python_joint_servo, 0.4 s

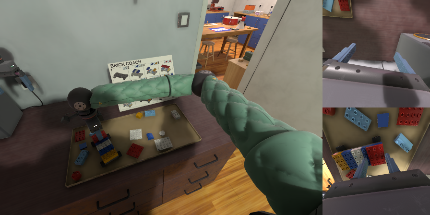R joints 80 11 -90 107 -101 91 -21, 599 198 84, 0 0 -100, 90 45 0, 50. L joints 80 66 -67 96 -93 104 -151, 775 520 262, 0 0 -100, 0 100 0, 110. Torso joints 640. Camera 146 -11 607, 73 -16 -66, -21 -98 1
right.servo_j([1.393, 0.189, -1.567, 1.859, -1.760, 1.585, -0.366])
right.gripper.move(0.050)
left.servo_j([1.398, 1.146, -1.174, 1.681, -1.624, 1.811, -2.627])
left.gripper.move(0.110)
torso.move(0.640)

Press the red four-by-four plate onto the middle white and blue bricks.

right.servo_j([1.374, 0.266, -1.555, 1.963, -1.771, 1.606, -0.067])
right.gripper.move(0.073)
left.servo_j([1.398, 1.145, -1.174, 1.681, -1.624, 1.811, -2.627])
